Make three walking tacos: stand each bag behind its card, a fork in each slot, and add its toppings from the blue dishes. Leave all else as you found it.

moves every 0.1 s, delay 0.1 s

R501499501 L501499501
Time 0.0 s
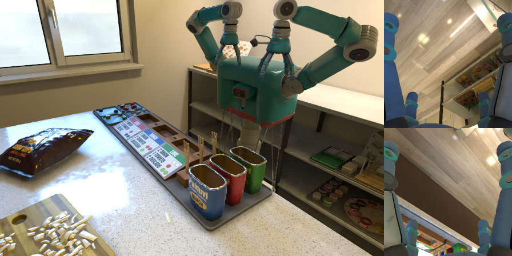C524 R542546538501600500558500418126t500427623i572500623m500572623r428500623e508507600 L576545474499600500441500581126t500573623i573500623m500427623r427500623e644518469

R501497501 L501497501
R501493500e494503494 L501493500e497501494
R501487500e490503490 L501487500e496498491
R500483500e491498490 L501483500e496493492
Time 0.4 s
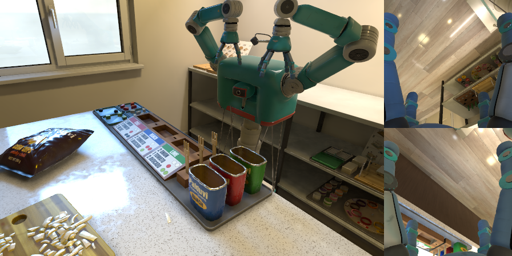C524 R543544539501600500558500418126t500427623i572500623m500572623r428500623e507507600 L576543475499600500441499581126t500573623i573500623m500427623r427500623e644518468

R501478501e494493492 L501478501e496488494
R501474502e497490493 L501474501e495485495
R501474501e498489493 L501473501499500500500e495484496
R500475500e499488494 L500475500e496484496
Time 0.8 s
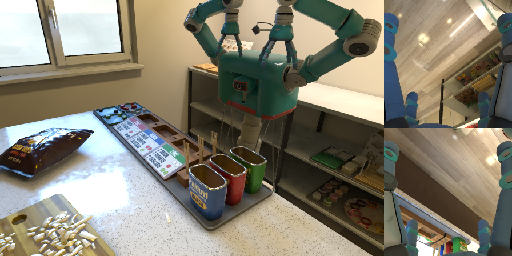C524 R543534539501600500558500418126t500427623i572500623m500572623r428500623e504505596 L577533475499600500441499581126t500573623i573500623m500427623r427500623e642513465

R501477500e499486496 L500477500e497484497
R501479500e499485497 L501478501e498484497
R501478500e499485497 L501478501e498483498
R501479501e499486497 L500480500e499483498
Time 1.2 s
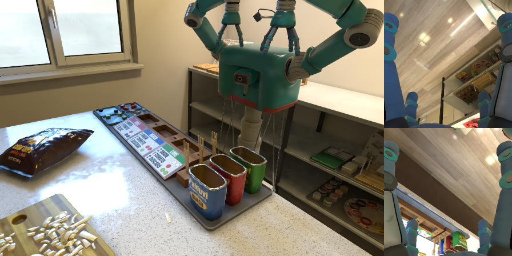C524 R543525539501600500558500418126t500427623i572500623m500572623r428500623e504499594 L577523475499600500442500581126t500573623i573500623m500427623r427500623e640506464

R500479501e499486497 L500479500e498484498
R500480500e499486497 L501479501e498485497
R501479500e499485497 L501479501e498484498
R501478500e499484497 L500479500e500481499
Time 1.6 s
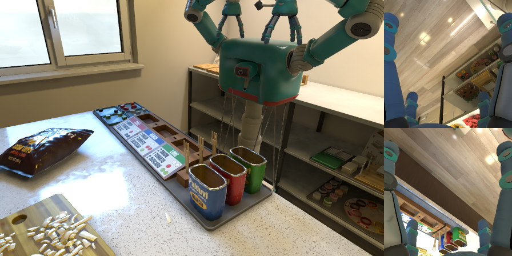C524 R543516539501600500558500418126t500427623i572500623m500572623r428500623e504492592 L576515475499600500442500581126t500573623i573500623m500427623r427500623e639498463

R501478501e499484497 L500478500e500480499
R501478501e499484497 L500477501e500479500
R500477500e499484497 L501477501e500479500
R500477500e499484497 L501477501e501479500
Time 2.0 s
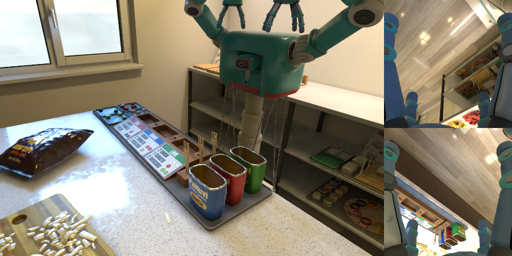C524 R543506539501600500558500418126t500427623i572500623m500572623r428500623e504485591 L576505475499600500442500581126t500573623i573500623m500427623r427500623e639489463

R501477501e500484497 L501477500e500478500
R501478501e499485496 L500478500e500480500
R500480500e498486496 L500480501e501481499
R500484500e497486498 L501484501e502482499
